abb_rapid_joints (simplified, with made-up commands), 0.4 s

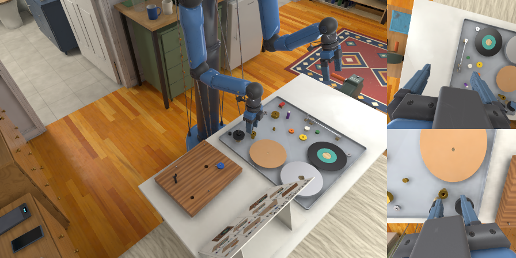R joints -12 -2 104 0 -99 -3, 429 -145 106, 5 1 -100, 26 -97 1, 42. L joints 6 10 122 0 -109 0, 524 261 284, 38 4 -92, 10 -99 0, 94. Torso joints 817. Base. Camera 1046 -868 1109, -58 36 -73, 59 81 -6
T_ROB_R: MoveAbsJ [-11.6,-1.6,103.9,-0.1,-99.4,-3.5], v10, fine, tool0;
T_ROB_R: g_MoveTo 41.6;
T_ROB_L: MoveAbsJ [5.6,9.6,121.5,-0.3,-108.5,0.0], v10, fine, tool0;
T_ROB_L: g_MoveTo 94.0;
Set_torso [816.7];
Set_base [0.0,0.0,0.0];

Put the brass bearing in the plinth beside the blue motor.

T_ROB_R: MoveAbsJ [-15.6,-1.8,98.9,0.1,-94.1,1.5], v100, fine, tool0;
T_ROB_L: MoveAbsJ [5.6,9.6,121.6,-0.2,-108.5,0.0], v10, fine, tool0;
